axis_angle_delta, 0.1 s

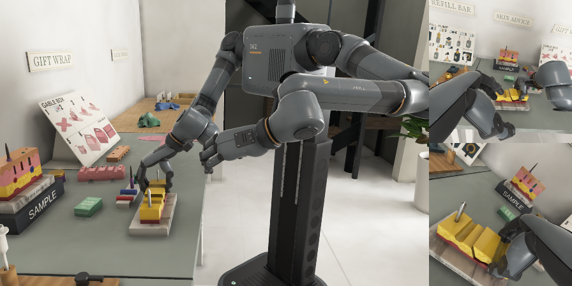R 577 17 73, 1 0 -100, 83 -56 1, 44, tips 18 14 124, 26 75 125, 6 74 124, -15 74 121. L 502 242 224, -28 -67 -69, -92 38 0, 61, tips 17 -8 124, 27 -86 125, 6 -85 125, -16 -86 121. Base. Camera 924 773 471, -57 -77 -30, -80 59 1

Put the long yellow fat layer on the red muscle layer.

right position: 0.0 0.0 -1.0; rotation: 0.66 -0.69 0.31 0.2; gripper: 2.9; thumb: 0.0 1.4 -0.2; index: 0.0 -0.8 -0.1; middle: 0.0 -0.6 -0.2; ring: 0.0 -0.2 0.0
left position: 0.0 0.0 0.0; gripper: 6.1; thumb: 0.0 0.0 0.0; index: 0.0 0.0 0.0; middle: 0.0 0.0 0.0; ring: 0.0 0.0 0.0
base: 0.0 0.0 0.0
